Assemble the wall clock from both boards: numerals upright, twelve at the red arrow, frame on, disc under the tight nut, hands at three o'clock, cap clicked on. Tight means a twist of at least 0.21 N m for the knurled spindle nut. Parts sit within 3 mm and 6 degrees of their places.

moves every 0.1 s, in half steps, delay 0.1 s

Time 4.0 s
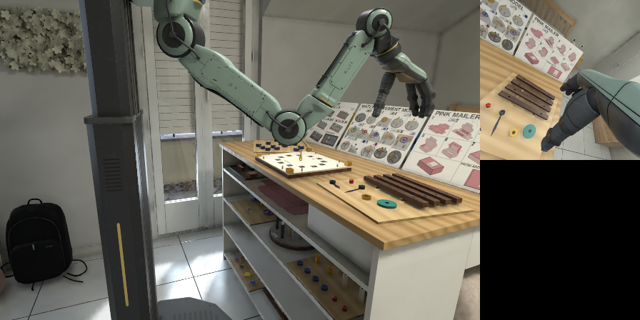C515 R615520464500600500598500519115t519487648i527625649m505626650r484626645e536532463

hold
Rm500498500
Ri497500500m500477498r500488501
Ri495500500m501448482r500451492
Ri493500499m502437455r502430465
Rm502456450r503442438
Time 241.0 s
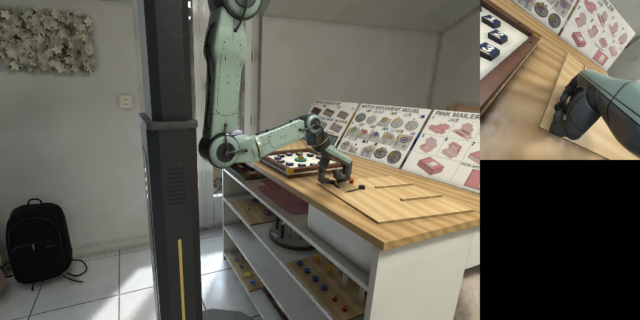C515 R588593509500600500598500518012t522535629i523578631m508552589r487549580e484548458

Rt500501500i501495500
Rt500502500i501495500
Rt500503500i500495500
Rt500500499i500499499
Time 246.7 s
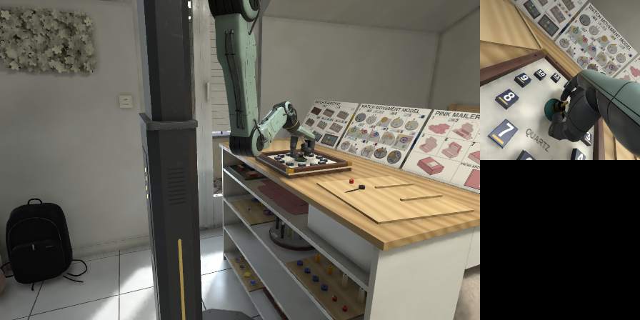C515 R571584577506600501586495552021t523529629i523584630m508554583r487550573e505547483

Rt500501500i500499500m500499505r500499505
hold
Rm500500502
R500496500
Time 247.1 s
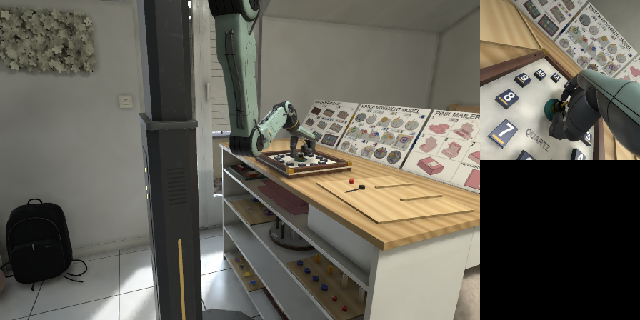C515 R571584577506600501586495552019t522530629i523583630m508552589r487549579e505547483

R500480500499500503500
R502460499499500504500
R505444496500502506500
R506442487499506509500
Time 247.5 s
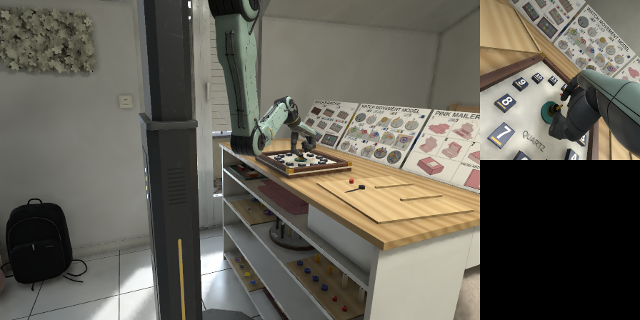C515 R572576577503600501586497551019t522530629i523583630m508552590r487549579e507546485

R516462465500520506500
R529490440499534503500
R540504414498548501500
R549506396500556500500
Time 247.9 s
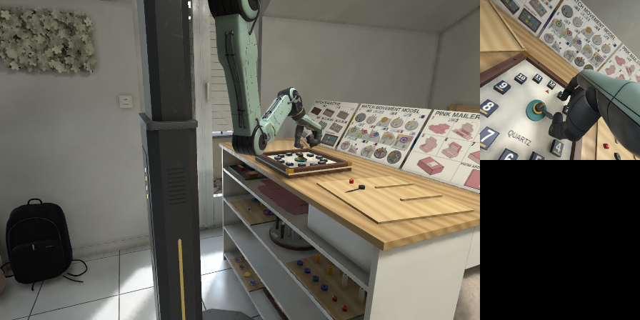C515 R577572565500600500596500529019t523530629i523583630m508552590r487549579e507546483

R550508387500560500500
R552508387498562501500
R552508387496564501500
R553506389496564499500
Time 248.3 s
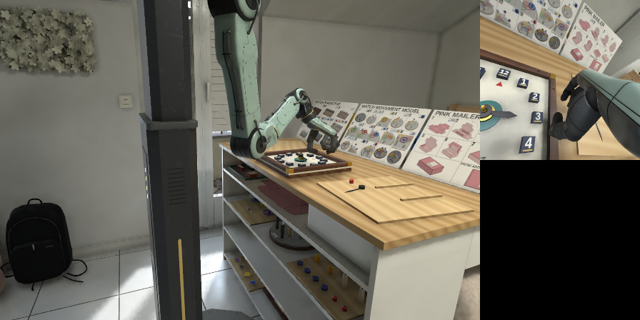C515 R588573540499600501599501483019t523530629i523583630m508552590r487549579e507547478

R553506389497562499500
R552506387497562499500
R550508387497562499500
R551512389497562499500
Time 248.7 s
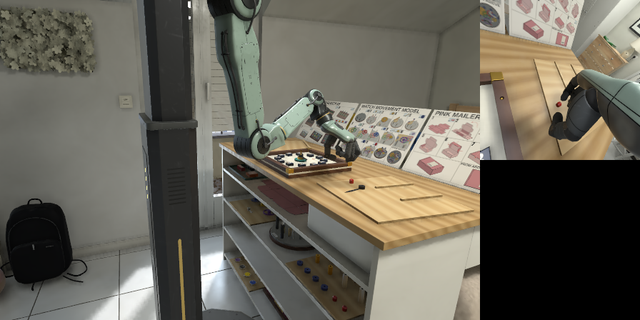C515 R600574516500600502580501441019t523530629i523583630m508552590r487549579e511547478

R549524396496558501500
R544534408496552501500
R530540436497536499500
R514540466497520499500
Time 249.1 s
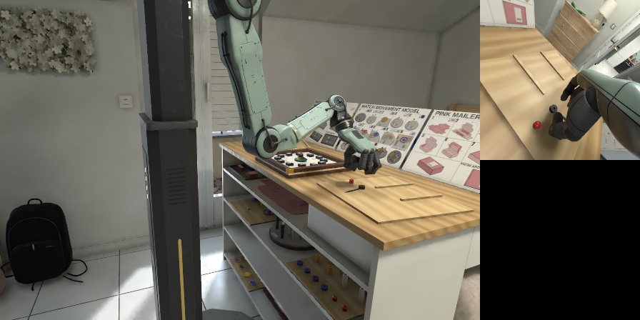C515 R609581497500600501553501416019t523530629i523583630m508552590r487549579e517546477

R504528486
R501514496
R500508500
hold
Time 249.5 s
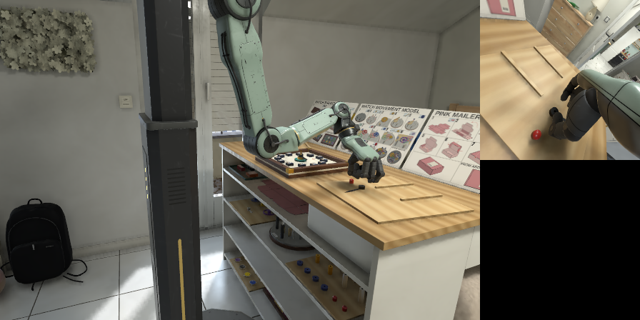C515 R609585495500600500551500414019t523530629i523583630m508552590r487549579e518546477

R500502500
hold
hold
hold
R497518499
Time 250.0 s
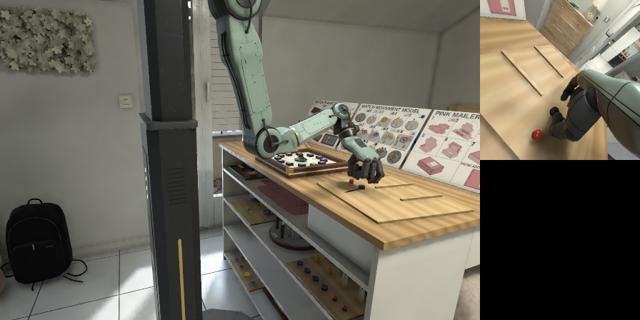C515 R609586495500600500551500414019t523530629i523583630m508552590r487549579e517546477

R496534499t500501500i500498500
R496534499t500504500i500495500
R498524501
R500514500t500504500i501495500
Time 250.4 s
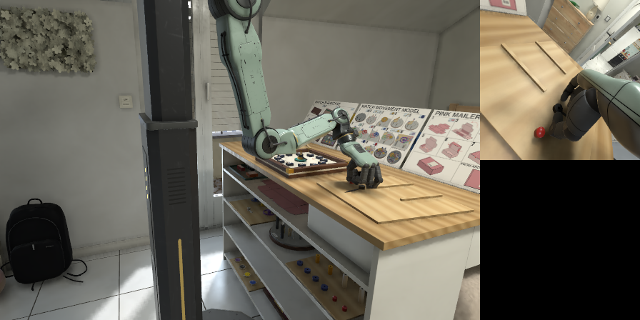C515 R609592495500600500551500414015t523532629i523580630m508552590r487549579e516546476

Ri501495500
R501502502
Rt499502500i500495501
Rt499503500
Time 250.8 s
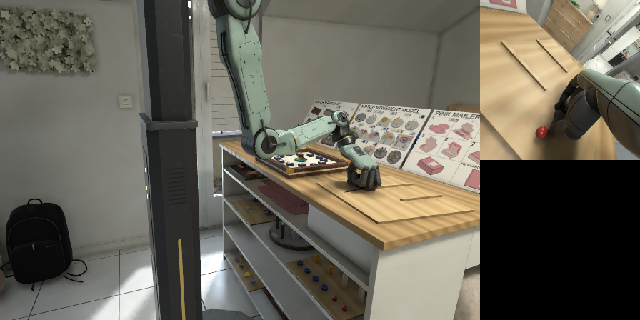C515 R609593495500600500551500414009t523535629i524575630m508552590r487549579e516546476

R501502502500500500500t500501500i500498500
Rt501502498i501497498m500500499
Rt501506496i501493496m500500496r500500497
Rt501510495i502490495
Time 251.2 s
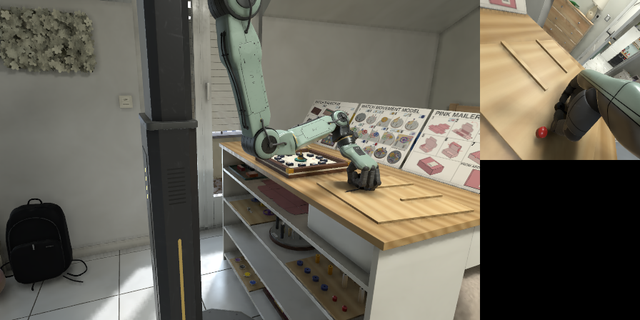C515 R609593495500600500550500414007t523536628i524574630m508552589r487549579e516546476

Rt501509496m500500496r500500496
Rt501509497i502490496m500500496r500500497
Rm500500496r500500497
R500500500m500500496r500500497
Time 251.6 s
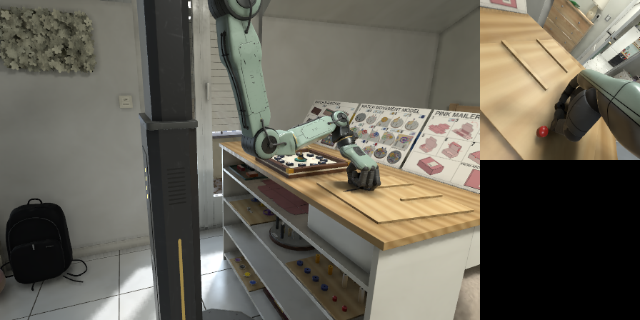C515 R609593495500600500551500414006t523538628i524573630m508553583r487549574e516546476

Rm500500496r500501497
hold
R500498500m500500497r500501497
R498480501
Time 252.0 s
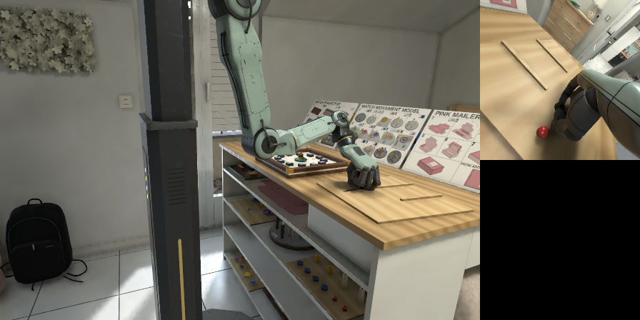C515 R609593495500600500551500414006t523538628i524572630m508553579r487550571e516546476

R497458505500496500500m500501498r500501497
R489440525500476500500
R479434547500452500500
R468442571500430500500
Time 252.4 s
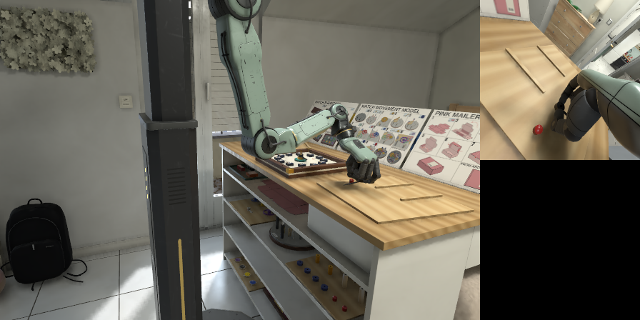C515 R607583499500600500561500421006t523538628i524572630m508554576r487551568e513547476

R461454588500414500500
R457472596500406500500
R457488596500404500500
R458496593503406501500
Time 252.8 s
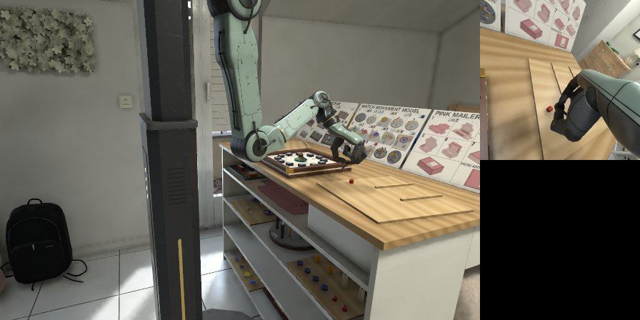C515 R599574518500600499597499474006t523538628i524572630m508554576r487551568e504548472

R458496593503408501500
R460496591503410501500
R460498591503410501500
R461498590503412501500
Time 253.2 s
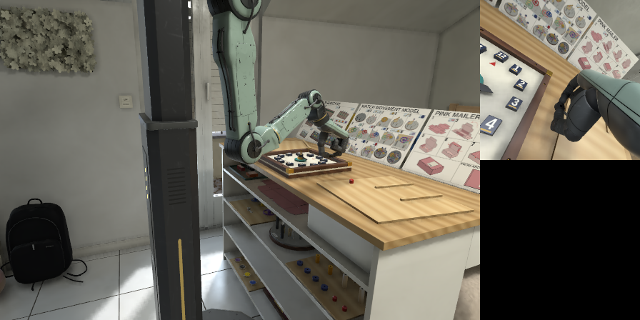C515 R590573538500600499591500541006t523538628i524572630m508554576r487551568e504548471

R461498588503412501500
R461500588503410501500
R460500591503410503500
R460500592503410503500
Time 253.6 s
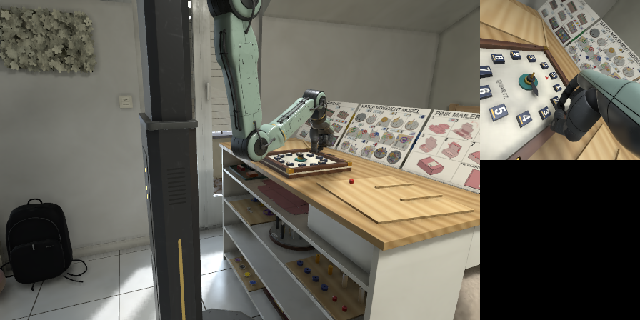C515 R581573557501600498545501589006t523538628i524572630m508554576r487551568e512546478

R461500590503410503500
R467500580503422503500
R475502558503442501500
R484504535503464501500
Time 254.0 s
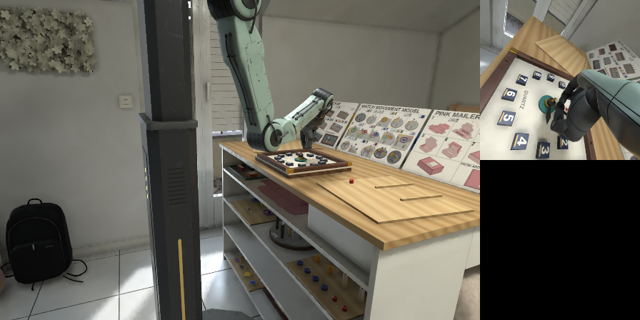C515 R573573576501600499485501599006t523538628i524572630m508554576r487551568e523541491

R492506513
R497504503501498502500
R500506500
hold
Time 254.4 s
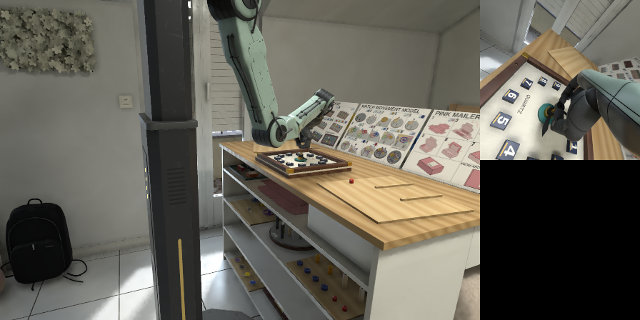C515 R571574578500600500475500597006t523538628i524572630m508554576r487551568e525540493

hold
hold
R498500501506468498500
R499502503510440499500
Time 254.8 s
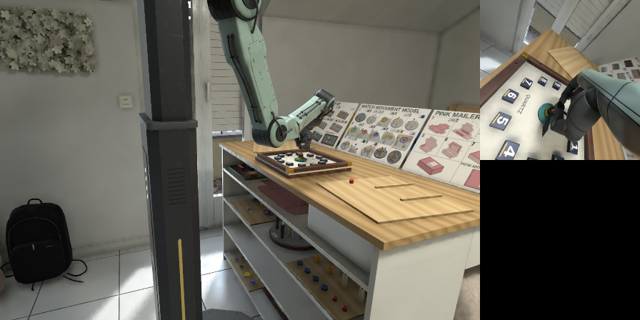C515 R571574579500600500472500596006t523538628i524572630m508554576r487551568e526540494

R503504503506456500500
R503504501
R498504501500498500500
R497506499
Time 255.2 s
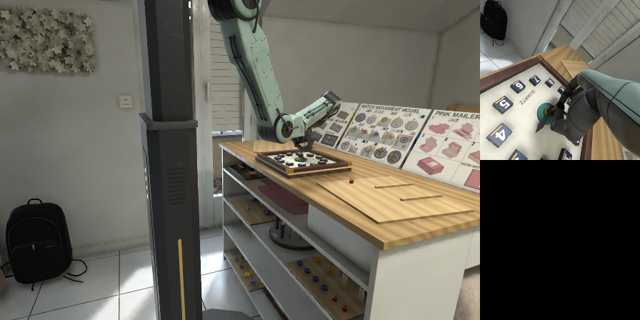C515 R572575579500600505448496585006t523538628i524572630m508554576r487551568e530537496

R499508498
R502508499
hold
hold
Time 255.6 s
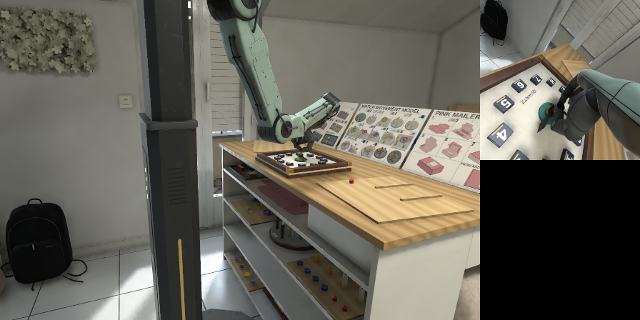C515 R572577579500600505448496585006t523538628i524572630m508554576r487551568e530538496

R500500500
hold
hold
R500506500
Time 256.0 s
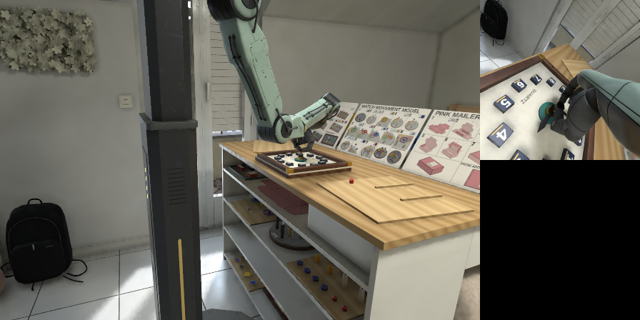C515 R572577579501600505448496585006t523538628i524572630m508554576r487551568e530538496

R500514500
R500516500
R500516500
R500512500
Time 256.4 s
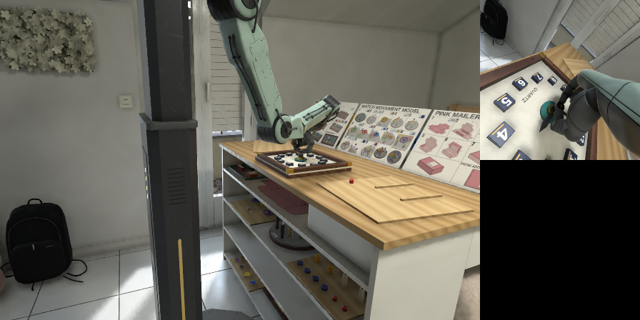C515 R571580579500600505448496585006t523538628i524572630m508554576r487551568e529538496

R500506500t500507498i501492497r500501500
R500502500t500502499i500497499
Rt500499500i500501500r500499500
Rr500499500
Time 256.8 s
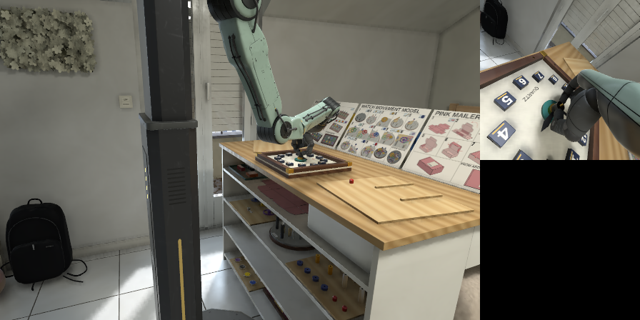C515 R571581579501600505448496585007t523537628i524573630m508554576r487551568e529538495

Rt500499500
Rt500499500i500501500
R500502500t500496501i500503500
Rt500493501i499508500m500499504r500499503
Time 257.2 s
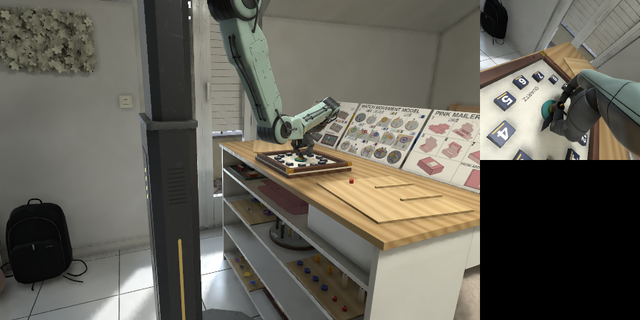C515 R571581579501600505448496585010t523535628i524575630m508554576r487551568e529538495

Rt500493501i499508500m500499508r500499506
Rt499497500m500498509r500500508
Ri499502500m500500507r500499507
Rm500500505r500499506
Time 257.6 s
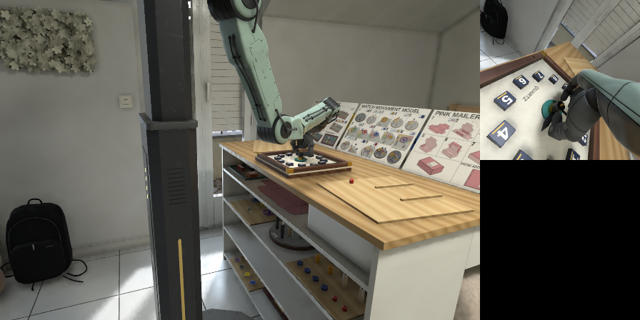C515 R571581579501600505448496585019t522529629i523583630m508552586r487549576e529538495

Rm500501503
hold
Rm500500501
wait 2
R500478500498500501500
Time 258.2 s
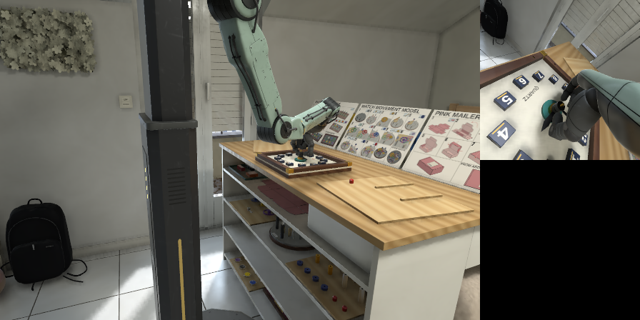C515 R571581579501600505448496585019t522529629i523583630m508552589r487549579e529538495

R502458499494500502500
R506454492494506500500
R510462480494516500500t500502500i500498500
R525480454496534501500i500499500
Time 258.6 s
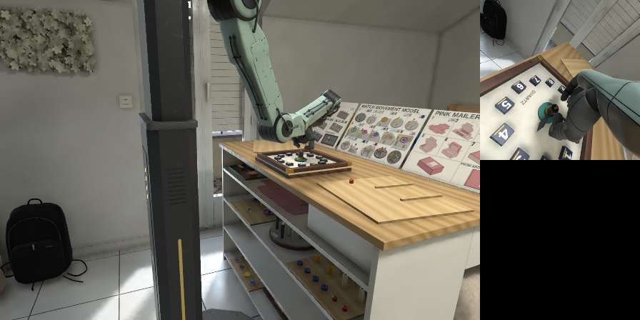C515 R573572577501600501453500588019t522529629i523583630m508552589r487549579e530537496

R538500427498552501500t501505499i501496499m500500498r500500499
R546510406500566500500t500502500i500498500m500501500r500500501
R551508396500574500500t500502499i500497499m500501500r500500499
R552506393500576500500t500498500i500500501m500500501r500500501
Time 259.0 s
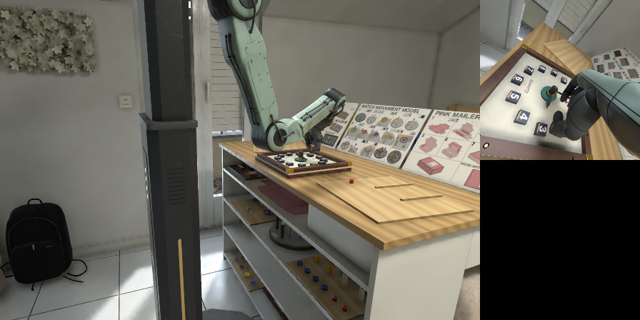C515 R582573558500600500499500600014t523533629i523580630m508553589r487549579e521544482

R553506395500576500500t500499500i500499500
R553508395497576499500i500501501
R555508394497576499500t500501500
R555510394497576499500
